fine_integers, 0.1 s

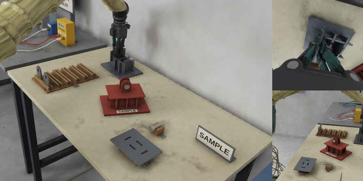R 984 -175 95, 1 1 -100, -47 -88 -1, 6. Base. Camera -286 -851 708, 79 34 -51, 44 -90 8
98377,-17509,9493,-30361,7609,-44,561,0,0,0

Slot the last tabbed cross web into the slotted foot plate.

98304,-17518,8753,-30364,7621,-69,0,-4,1,0
